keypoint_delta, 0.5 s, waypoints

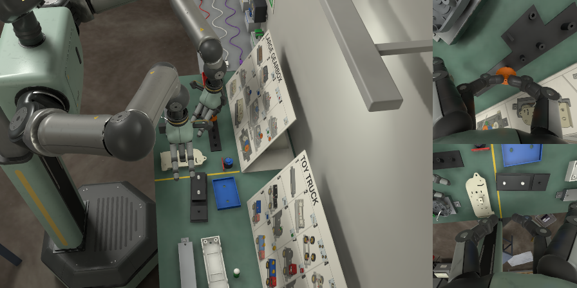R -108 1077 786, 1 100 -3, 12 -3 -99, 24, tips 0 -21 145, 23 102 129, 0 20 146, -23 103 129. L -22 1213 1039, -6 100 -5, 62 7 78, 4, tips 0 13 129, 23 -100 131, 0 -9 130, -23 -100 132. Base. Camera 1251, 0 80 60, 100 0 0

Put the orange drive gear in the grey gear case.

R500500500500500496499500505t500500500i500500500m500500500r500500501 L500495500497500495503501502t500500501i500501501m500502500r500501500 B500500500
